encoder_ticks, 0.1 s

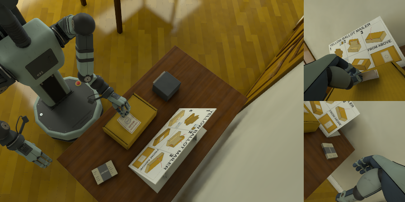R joints 162 59 44 122 61 -2 -36, 476 -277 204, 14 1 -99, 99 9 14, 69, tips 13 -1 105, 18 80 105, 3 80 105, -10 80 102. L joints 140 -1 32 121 49 43 54, 572 93 124, 59 -24 -77, -78 -40 -47, 0, tips 13 -36 104, 19 -41 105, 3 -48 103, -10 -47 101. Torso joints 585. Base. Camera 870 -144 1184, -21 34 -92, 75 66 7
3892,2724,2552,3441,2744,2026,1637,69,13,-1,105,18,80,105,3,80,105,-10,80,102,3646,2032,2414,3420,2605,2539,2668,0,13,-36,104,19,-41,105,3,-48,103,-10,-47,101,585,0,0,2048

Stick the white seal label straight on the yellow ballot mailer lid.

3893,2724,2552,3442,2745,2026,1638,69,13,-1,105,18,80,105,3,80,105,-10,81,102,3639,2042,2416,3422,2585,2513,2646,0,19,-54,95,16,-26,98,3,-45,101,-10,-47,101,585,0,0,2048
